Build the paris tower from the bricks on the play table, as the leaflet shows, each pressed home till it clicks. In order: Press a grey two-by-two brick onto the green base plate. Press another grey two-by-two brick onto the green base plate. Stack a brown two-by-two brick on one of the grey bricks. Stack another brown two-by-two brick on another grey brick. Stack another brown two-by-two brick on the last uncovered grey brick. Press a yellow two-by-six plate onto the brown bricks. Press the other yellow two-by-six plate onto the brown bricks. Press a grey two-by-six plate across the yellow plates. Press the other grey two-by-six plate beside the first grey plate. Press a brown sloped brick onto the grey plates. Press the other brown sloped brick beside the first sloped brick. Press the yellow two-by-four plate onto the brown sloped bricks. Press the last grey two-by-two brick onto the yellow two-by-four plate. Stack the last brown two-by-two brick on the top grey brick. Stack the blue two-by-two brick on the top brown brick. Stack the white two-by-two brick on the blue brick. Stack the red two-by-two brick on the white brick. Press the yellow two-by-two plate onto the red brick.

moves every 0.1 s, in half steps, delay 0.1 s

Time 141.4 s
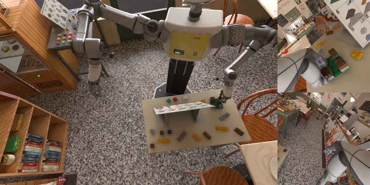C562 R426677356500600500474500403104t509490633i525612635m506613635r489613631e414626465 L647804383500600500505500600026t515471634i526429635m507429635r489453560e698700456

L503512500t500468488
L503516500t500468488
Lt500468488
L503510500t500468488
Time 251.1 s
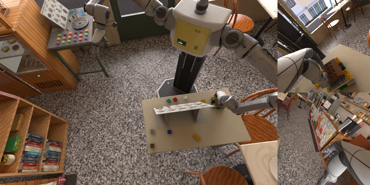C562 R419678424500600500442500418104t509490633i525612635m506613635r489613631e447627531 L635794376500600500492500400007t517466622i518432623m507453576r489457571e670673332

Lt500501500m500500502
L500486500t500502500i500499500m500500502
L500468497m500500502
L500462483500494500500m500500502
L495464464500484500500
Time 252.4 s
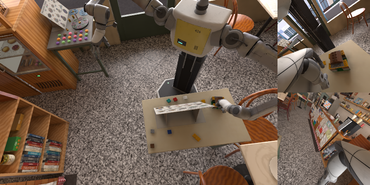C562 R419678424500600500442500418104t509490633i525612635m506613635r489613631e447627531 L631785352500600501539501408009t517468622i518431624m507453580r489457572e680663339

L491500444498462501500
L489502446498464501500
L483502448497464500500
L479502448497464500500
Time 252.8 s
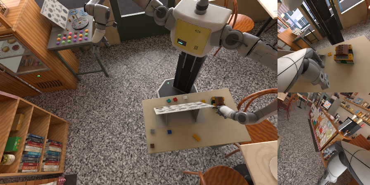C562 R419678424500600500442500418104t509490633i525612635m506613635r489613631e447627531 L629785339500600501562501422009t517468622i518431624m507453580r489457572e681664340

L477500450498464501500
L474500452498462501500
L471500454498462501500
L466500455498464501500
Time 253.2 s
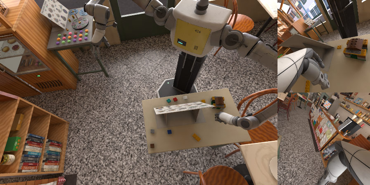C562 R419678424500600500442500418104t509490633i525612635m506613635r489613631e447627531 L623786328500600501582500442009t517468622i518431624m507453580r489457572e681666339

L462500459497464500500
L458500461497464500500
L458500464498464501500e487508490
L456500465498462501500e487512490
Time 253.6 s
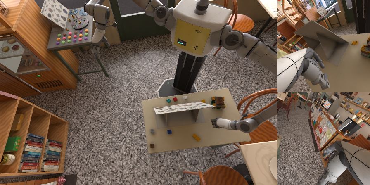C562 R419678424500600500442500418104t509490633i525612635m506613635r489613631e447627531 L615786319500600500594500466009t517468622i518431624m507453580r489457572e679668338

L453500468500462500500
L454500469500464500500
L454500469497464500500
L452500469497464500500
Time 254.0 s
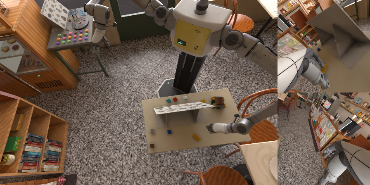C562 R419678424500600500442500418104t509490633i525612635m506613635r489613631e447627531 L605786311500600501600500493009t517468622i518431624m507453580r489457572e676671336

L452500469498464501500
L453498468498464501500
L454500469497462500500
L454500469497462500500
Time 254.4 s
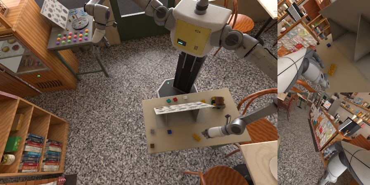C562 R419678424500600500442500418104t509490633i525612635m506613635r489613631e447627531 L595786303500600501598500520009t517468622i518431624m507453580r489457572e674675335

L456506471498464501500
L458516474498464501500
L469530488497464500500
L484544505497464500500
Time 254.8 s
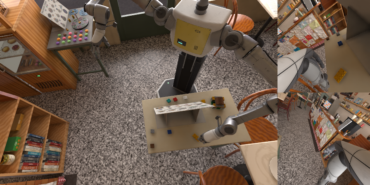C562 R419678424500600500442500418104t509490633i525612635m506613635r489613631e447627531 L586788297500600501589500546009t517468622i518431624m507453580r489457572e671685335

L494548519497466500500
L498544524497470500500
L496538525498478501500
L496536525498486501500
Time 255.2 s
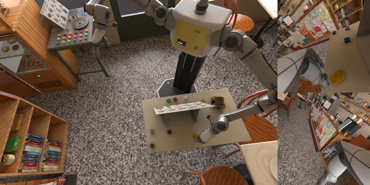C562 R419678424500600500442500418104t509490633i525612635m506613635r489613631e447627531 L584798300500600500576500566009t517468622i518431624m507453580r489457572e672698341

L497528520
L498518514500498500500
L500508507
hold
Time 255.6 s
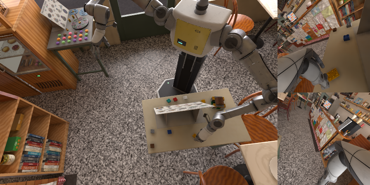C562 R419678424500600500442500418104t509490633i525612635m506613635r489613631e447627531 L584804304500600501572500569009t517468622i518431624m507453580r489457572e671703343

L501500502
Le492498493
hold
hold
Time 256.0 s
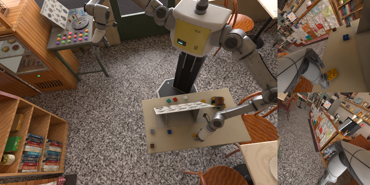C562 R419678424500600500442500418104t509490633i525612635m506613635r489613631e447627531 L584804304500600500573500569009t517468622i518431624m507453580r489457572e671703343

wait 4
L503498500
hold
hold
L500510500
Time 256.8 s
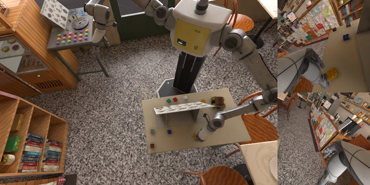C562 R419678424500600500442500418104t509490633i525612635m506613635r489613631e447627531 L584804304500600500573500569009t517468622i518431624m507453580r489457572e671703343

L500520500
L500526503
L501526502497498500500
L501526502
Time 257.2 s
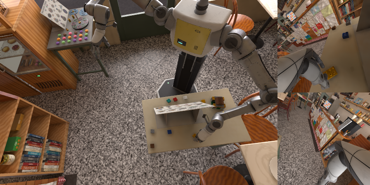C562 R419678424500600500442500418104t509490633i525612635m506613635r489613631e447627531 L583809304500600500572500569009t517468622i518431624m507453580r489457572e670708345

L503524500500500500500
L501516502
L501510502t501498500i500501500
L501506502t501495500i500505500
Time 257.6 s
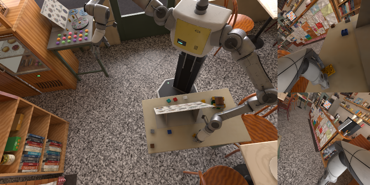C562 R419678424500600500442500418104t509490633i525612635m506613635r489613631e447627531 L584813304500600500572500569009t517468622i518431624m507453580r489457572e668711346

Lt501495500
Lt501495500i500505500
Lt500498499i500501499
Lt501495498i501504498m500500499r500500498
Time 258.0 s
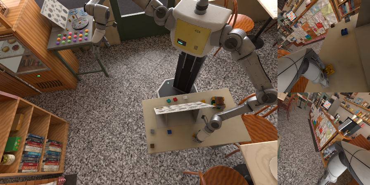C562 R419678424500600500442500418104t509490633i525612635m506613635r489613631e447627531 L584814304500600500572500569005t517464623i518434624m507453580r489457572e668711346

Lt501492497i502507496m500500496r500500497
L500498500t501492497i502508496r500500497
L500492500t501493498i501507497m500500496r500500497
L501484502t500496498i500505498m500500497r500500497
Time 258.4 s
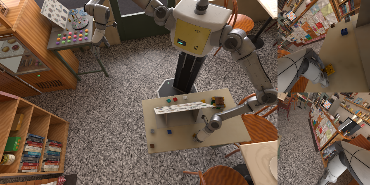C562 R419678424500600500442500418104t509490633i525612635m506613635r489613631e447627531 L584813304500600500572500569005t517464623i519434624m507453576r489457568e668711346

L501476502t500496499i500504499m500500497r500500497
L503468500m500500497r500499497
L504460495500506500500m500499498
L503454490500514500500r500499499
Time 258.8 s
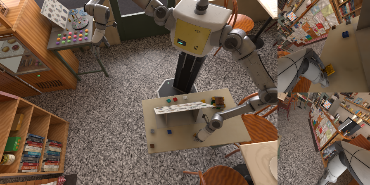C562 R419678424500600500442500418104t509490633i525612635m506613635r489613631e447627531 L584807303500600500573500568005t517464623i518434624m507453572r489456564e670706344

L502454483500520500500i501504498r500499499
L503456478500526500500
L506450478500532500500
L506442481502536499500t501494498i501505498m500500499r500499499
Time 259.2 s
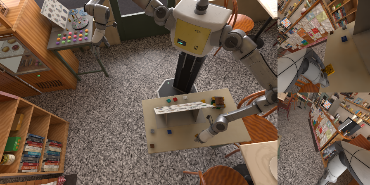C562 R419678424500600500442500418104t509490633i525612635m506613635r489613631e447627531 L584797299500600499585500553005t517464623i519434624m507452572r489455564e671693338

L503438488502538499500i501506497m500500498r500499498
L503434490501538502500t501493497i501507497m500499497
L504434495501536502500t501492497r500499498
L502434499502536499500t501492497i501508497m500499498
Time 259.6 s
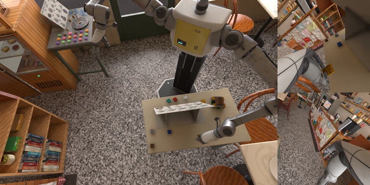C562 R419678424500600500442500418104t509490633i525612635m506613635r489613631e447627531 L585784296500600499596501527006t517464622i518434624m507451569r489454562e667675331

L500434500502538499500t501492497
L502434499502538499500t501492497e468424477
L503436500502538499500e471436484
L504436502503538498500
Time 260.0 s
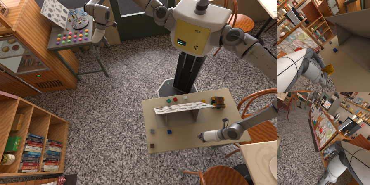C562 R419678424500600500442500418104t509490633i525612635m506613635r489613631e447627531 L585770296500600498600500500006t517464622i518434624m507451568r489453561e662658327

L502434503504538499500
L502434503503538500500
L504436505502538499500
L505438506502538499500e493472500
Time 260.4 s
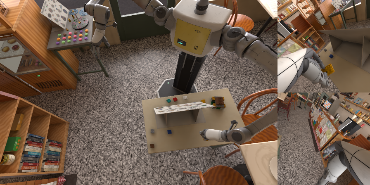C562 R419678424500600500442500418104t509490633i525612635m506613635r489613631e447627531 L585756297499600499596500472006t517464622i518434624m507451568r489453561e659648326

L510440513502538499500e504484505
L517442522502538499500e508484507
L523448530502538499500
L526458538502538499500
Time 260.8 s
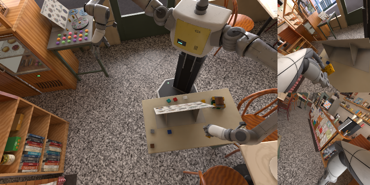C562 R419678424500600500442500418104t509490633i525612635m506613635r489613631e447627531 L588744301499600499584500446006t517464622i518434624m507451568r489453561e662643328

L529470546503538498500
L533478550503538498500
L535488554502538499500
L538494554502538499500
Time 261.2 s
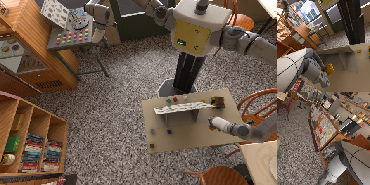C562 R419678424500600500442500418104t509490633i525612635m506613635r489613631e447627531 L595739311499600499566500425006t517464622i518434624m507451568r489453561e665640331

L538498554502538499500
L534498549502534499500e513504508
L521500532500522497500e507510502
L510500513t500492498i501508496r500500499e499504498
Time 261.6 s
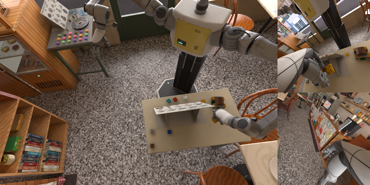C562 R419678424500600500442500418104t509490633i525612635m506613635r489613631e447627531 L601739320500600499547500412006t517464622i518434624m507451568r489453561e669640333

L502500503502502499500
hold
Lt500492497
L504498505500502500500t500496498i501505497
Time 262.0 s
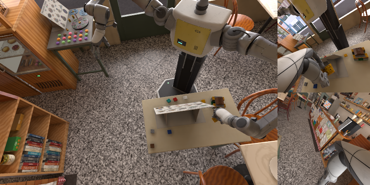C562 R419678424500600500442500418104t509490633i525612635m506613635r489613631e447627531 L602739320500600500546500411006t517464623i518434624m507451568r489453560e669640333

L516498525500516500500t500497499i501504498m500501501r500501502
L531498544500530500500t500497499m500501503r500501503
L537498552500536500500t500496499
L536498555500538500500t500495498i501505498
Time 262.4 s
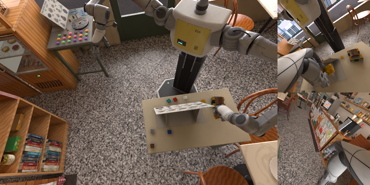C562 R419678424500600500442500418104t509490633i525612635m506613635r489613631e447627531 L607739328500600500530500404006t517465623i519434623m507452570r489454562e671639335

L536500555500538500500t500494498m500500499
L535500554502538499500t500493498i501506498r500500499
R501498502 L535498554502538499500t500492498i501507497m500499498r500499498
L538498554502538499500t500492497i501508496
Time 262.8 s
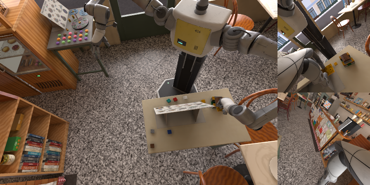C562 R419678424500600500442500418104t509490633i525612635m506613635r489613631e447627531 L614739339499600500502500400005t517464623i519434624m507452569r489454562e674638338

L539498556500538497500t500492497m500500499
L536498555502538499500t500492497m500500499e504492505
L536500555502538499500t500492497
L536500555502538499500t500492497
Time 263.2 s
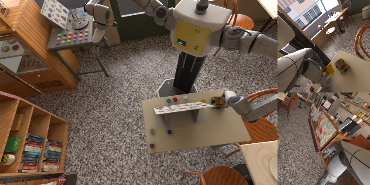C562 R419678424500600500442500418104t509490633i525612635m506613635r489613631e447627531 L622739351500600500474500404006t517465623i518434624m507451568r489453561e677637340

L538500554500538500500t500492497r500500499
L537500552500536500500t500492497
L537502552500536497500t500492497
L535508554500538497500t500492497
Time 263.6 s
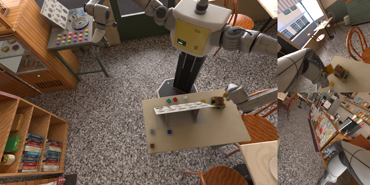C562 R419678424500600500442500418104t509490633i525612635m506613635r489613631e447627531 L630739362500600499448499414006t517465623i518434624m507451568r489453560e679637342

L534518552502538499500t500492497
L532526549502538499500t500492497
L528536541502536499500t500492497
L522544533500536500500t500492497
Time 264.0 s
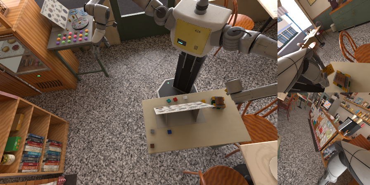C562 R419678424500600500442500418104t509490633i525612635m506613635r489613631e447627531 L637745372500600500426500432006t517465623i518434623m507451568r489453560e676641338

L518552524500538500500t500492497
L512558516500538500500t500492497
L506560511502536499500t500491497
L502560506502536499500t500491497i501508497
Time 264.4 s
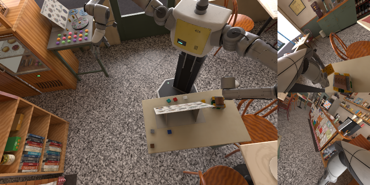C562 R419678424500600500442500418104t509490633i525612635m506613635r489613631e447627531 L639758375500600500410500456006t517465623i518434623m507451568r489453560e662653327

L501560502500536500500t500492497
L503560500498538501500t500492497
L502560503500538500500t500492497
L501560502499536498500t500492497
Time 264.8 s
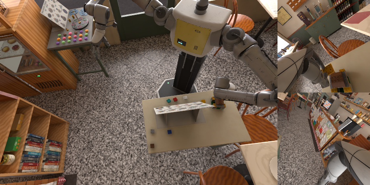C562 R419678424500600500442500418104t509490633i525612635m506613635r489613631e447627531 L639771376500600500402500483006t517465622i518434624m507451568r489453560e649668321

L501556502499532498500t500492497e462568493
L501550502500528500500t500492497e485560504
L503544500498518501500t500492497
L504540502498510501500t500492497
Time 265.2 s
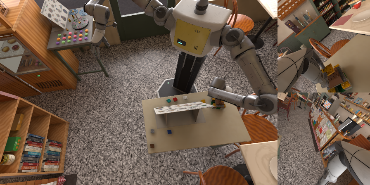C562 R419678424500600500442500418104t509490633i525612635m506613635r489613631e447627531 L639783375500600500400500503006t517465622i518434624m507451568r489453560e643682321

L501528502t500492497
L501516502500502500500t500493498i501507497
Lt500494498i501506497
L503502500t500496499i501504498m500500501r500500501
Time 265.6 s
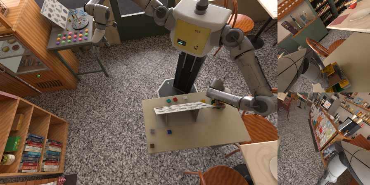C562 R419678424500600500442500418104t509490633i525612635m506613635r489613631e447627531 L639787376500600500400500505006t517465623i518434624m507451568r489453560e642686322

Lt500496499m500501502r500501502
Lt500496499m500501503r500501503
L501500502t500496499
L502510503t500496499i501503499m500500502r500501502
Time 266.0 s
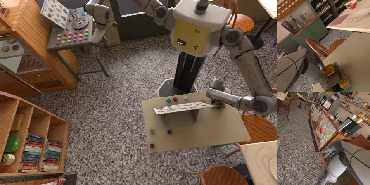C562 R419678424500600500442500418104t509490633i525612635m506613635r489613631e447627531 L640788375500600500400500505005t517465623i519434624m507452571r489454563e642686322

L505520504t500497499m500500502r500501502
L504522502t500497499i500503499
L503518500t500497499
L503514500
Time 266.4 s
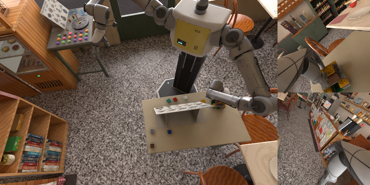C562 R419678424500600500442500418104t509490633i525612635m506613635r489613631e447627531 L640792376500600500400500505005t517465623i518434624m507452573r489455565e641689323

L501510502
L501506502
hold
L504500499
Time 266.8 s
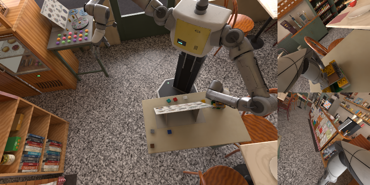C562 R419678424500600500442500418104t509490633i525612635m506613635r489613631e447627531 L640793376500600500400500505005t517465623i518434624m507452573r489455565e641690323

L506500501
L502500503
L499500506
L497500502
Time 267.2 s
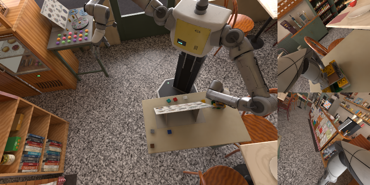C562 R419678424500600500442500418104t509490633i525612635m506613635r489613631e447627531 L640794376500600500400500505005t517465623i518434624m507452573r489455565e641690323

L496500498
L499500496
L505500496
hold
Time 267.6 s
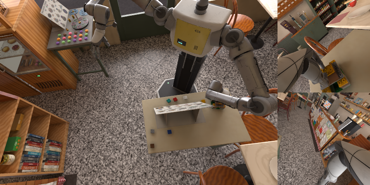C562 R419678424500600500442500418104t509490633i525612635m506613635r489613631e447627531 L640794376500600500400500505005t517465623i518434624m507452573r489455565e641690323

L504502502
L502506503
L502512503
L502516503
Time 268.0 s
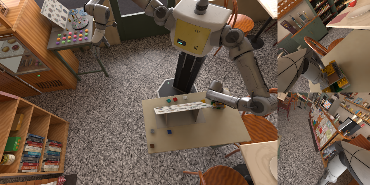C562 R419678424500600500442500418104t509490633i525612635m506613635r489613631e447627531 L640794376500600500400500505006t517465622i518434623m507452573r489455565e641690323

L501520502t500495499
L501522502i501504499
L502522503t501494499m500500499r500499499
Li501505499m500500498r500499498
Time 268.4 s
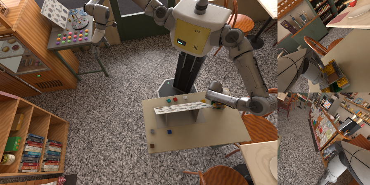C562 R419678424500600500442500418104t509490633i525612635m506613635r489613631e447627531 L640795376501600499400501505006t517465621i519433622m507452572r489455564e641691323

L501518502501502502500m500500497
Lr500499498
hold
L504516502t500496500i500505500
L504504502t500498500i500502500r500501500
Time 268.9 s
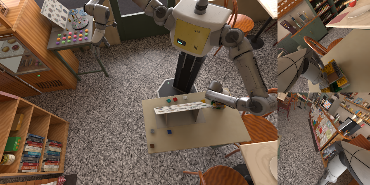C562 R419678424500600500442500418104t509490633i525612635m506613635r489613631e447627531 L640795376501600499400501505006t517465621i519433621m507452570r489454562e641692323

L502494503t500501500i500499500m500500501r500501501
L501492502
hold
Lt500503500i500498500m500500501r500500501
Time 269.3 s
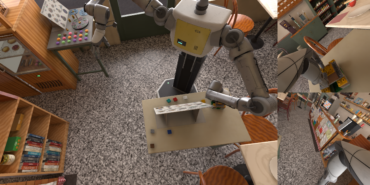C562 R419678424500600500442500418104t509490633i525612635m506613635r489613631e447627531 L640794376500600500400500506007t517466621i519432621m507452570r489454563e641691323

Lt499503501i499498501m500501505r500501504
L503496500t499504501i499497502m500500506r500501506
L503492500m500500507r500501506
L503490500m500500505r500501504
